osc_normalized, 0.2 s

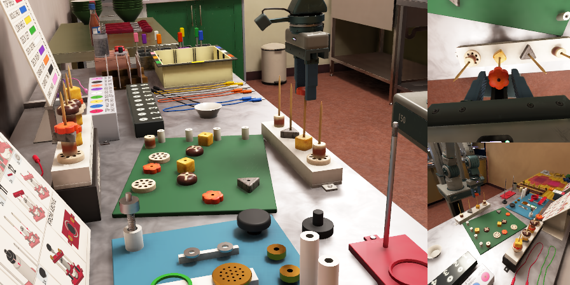R 423 20 160, -1 0 -100, 12 -99 0, 43. Base. Camera 690 975 422, -7 -93 -35, -99 10 -5

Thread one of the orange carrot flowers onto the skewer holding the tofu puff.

[0.000, 0.000, 0.000, 0.000, 0.000, 0.000, 0.22, 0.000, 0.000, 0.000]
